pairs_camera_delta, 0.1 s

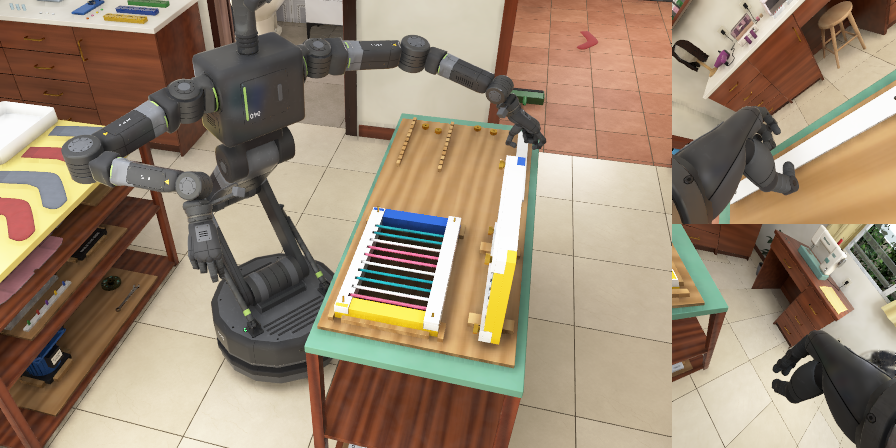R -290 121 1506, 3 78 62, 25 60 -76, 9, tips 15 29 125, 24 51 126, 7 55 125, -10 43 56, -21 41 51. L 617 -246 2025, 3 78 62, -96 -15 23, 30, tips 16 -16 107, 16 -78 107, 6 -44 75, -10 -40 66, -21 -39 60. Base. Camera 1171, -3 -78 -63

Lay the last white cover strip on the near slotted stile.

R: position x=+0 y=+0 z=+0 grip=-1 thumb thumb_x=+0 thumb_y=+0 thumb_z=+0 index index_x=+1 index_y=+2 index_z=+0 middle middle_x=+0 middle_y=+0 middle_z=+0 ring ring_x=+0 ring_y=+0 ring_z=+0 little little_x=+0 little_y=+0 little_z=+0 | L: position x=+3 y=+28 z=+26 rotation rx=+0.0 ry=+0.0 rz=-0.1 grip=+1 thumb thumb_x=+0 thumb_y=+0 thumb_z=+0 index index_x=+0 index_y=+0 index_z=+0 middle middle_x=+0 middle_y=+0 middle_z=+0 ring ring_x=+0 ring_y=+0 ring_z=+0 little little_x=+0 little_y=+0 little_z=+0
